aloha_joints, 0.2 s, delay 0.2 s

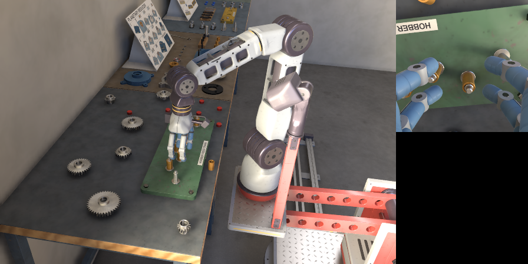R joints -34 -9 120 0 69 -51, 598 189 92, 0 0 -100, 8 100 0, 50, tips 19 -33 147, 18 33 147, -18 32 147, -18 -33 147. Torso joints 185. Base. Camera 403 1161 826, 12 -82 -55, -99 -17 3
[-0.593, -0.163, 2.098, 0.003, 1.206, -0.898, 0.40, 0.019, -0.033, 0.147, 0.018, 0.033, 0.147, -0.018, 0.032, 0.147, -0.018, -0.033, 0.147, 0.185, 0.000, 0.000, 0.000]

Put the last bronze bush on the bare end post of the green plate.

[-0.617, -0.230, 2.157, -0.004, 1.216, -0.286, 0.40, 0.019, -0.034, 0.146, 0.018, 0.033, 0.147, -0.018, 0.032, 0.146, -0.018, -0.033, 0.146, 0.185, 0.000, 0.000, 0.000]
